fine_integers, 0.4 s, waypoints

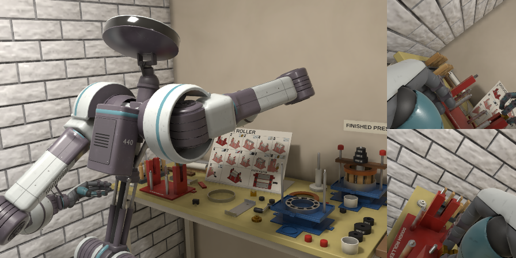R 470 246 170, 0 18 -98, 17 97 18, 18, tips 27 42 154, 29 72 156, 6 89 154. L 166 427 82, 67 -74 -4, -74 -67 -3, 60, tips 21 -18 153, 30 -98 155, 6 -98 154. Base. Camera -755 -946 675, 73 65 -20, 66 -75 -5
46981,24589,17004,-2643,-31029,-2890,1817,2658,4178,15389,2920,7220,15637,593,8851,15405,16571,42650,8229,17664,-8172,17149,5984,2148,-1787,15343,2972,-9826,15482,595,-9797,15450,0,0,0

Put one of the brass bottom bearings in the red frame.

46989,24584,16309,-2649,-31166,-2778,421,2846,5961,14832,2888,5650,15094,595,8854,15401,16573,42646,8230,17664,-8172,17148,5977,2154,-1820,15342,2971,-9847,15484,592,-9787,15450,-92,-27,-3
